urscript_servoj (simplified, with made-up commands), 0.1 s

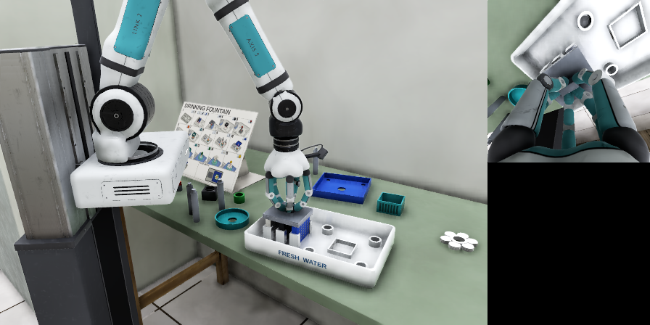R joints -2 15 137 4 27 124, 422 18 96, 2 3 -100, -58 -81 -4, 10, tips 0 -14 147, 22 -6 147, 7 11 146, -8 11 146, -22 -6 147. Torso joints 689. Base. Camera 310 -798 506, 1 94 -34, 100 -2 -4
servoj([-0.0277, 0.2644, 2.3858, 0.0629, 0.4666, 2.1599])
rq_move(238)
set_thumb([0.000, -0.014, 0.147])
set_index([0.022, -0.006, 0.147])
set_middle([0.007, 0.011, 0.146])
set_ring([-0.008, 0.011, 0.146])
set_little([-0.022, -0.006, 0.147])
set_torso([0.689])
set_base([0.000, 0.000, 0.0000])

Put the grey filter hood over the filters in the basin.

servoj([-0.0282, 0.2670, 2.3857, 0.0627, 0.4660, 2.1609])
rq_move(230)
set_thumb([0.000, -0.020, 0.144])
set_index([0.020, -0.007, 0.143])
set_middle([0.011, 0.017, 0.146])
set_ring([-0.012, 0.017, 0.146])
set_little([-0.020, -0.007, 0.143])
set_base([0.000, 0.000, -0.0001])
